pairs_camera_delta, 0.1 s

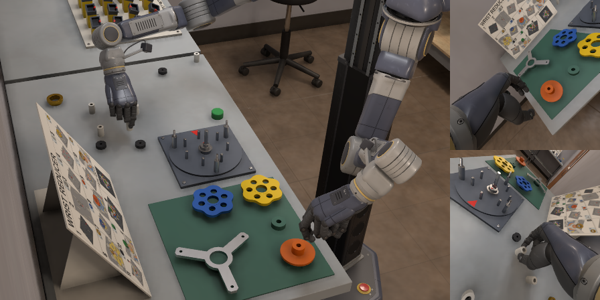R -266 -79 1791, -4 78 63, 39 59 -71, 4, tips 15 33 124, 16 61 125, 6 44 68, -10 40 60, -21 40 54. L 211 177 1377, -3 78 63, 100 -3 9, 41, tips 15 -19 124, 23 -75 125, 7 -75 126, -10 -40 66, -22 -39 60. Base. Camera 1125, 4 -78 -63

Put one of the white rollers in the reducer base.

R: position x=+39 y=+0 z=-30 rotation rx=+0.0 ry=+0.8 rz=+0.6 grip=-4 thumb thumb_x=+1 thumb_y=+10 thumb_z=-3 index index_x=+1 index_y=-11 index_z=-3 middle middle_x=+0 middle_y=+0 middle_z=-3 ring ring_x=+0 ring_y=+1 ring_z=-3 little little_x=+0 little_y=+1 little_z=-2 | L: position x=+0 y=+0 z=+0 grip=-1 thumb thumb_x=+0 thumb_y=+0 thumb_z=+0 index index_x=+0 index_y=+0 index_z=+0 middle middle_x=+0 middle_y=+0 middle_z=+0 ring ring_x=+0 ring_y=+0 ring_z=-1 little little_x=+0 little_y=+0 little_z=-1 | base forward=+0 left=+0 turn_left=+0.0
